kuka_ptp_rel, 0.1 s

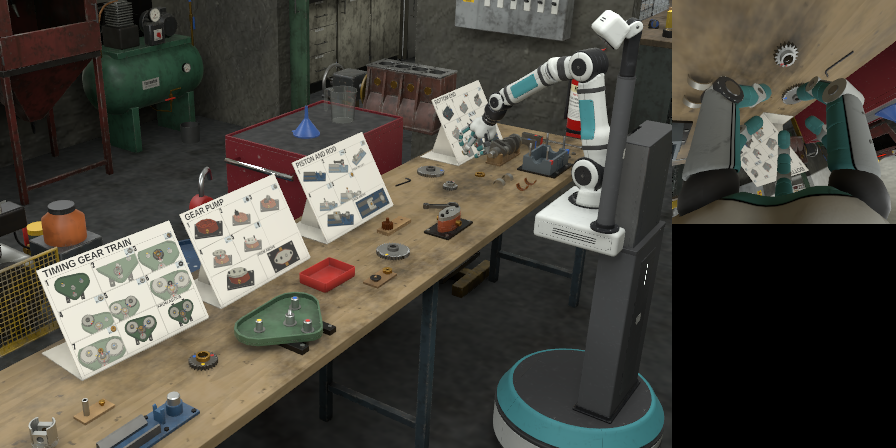R joints 16 6 119 0 24 0, 599 -149 185, 50 -14 -86, 82 -23 52, 59, tips 0 -38 147, 36 -12 147, 22 30 147, -22 30 147, -35 -11 147. Torso joints 627. Base. Camera -832 2641 1247, 55 -73 -41, -80 -60 0

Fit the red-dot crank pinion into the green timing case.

PTP_REL {A1 -0.26, A2 3.82, A3 -3.89, A4 0.17, A5 3.58, A6 -0.11}
GRIP(59.3)
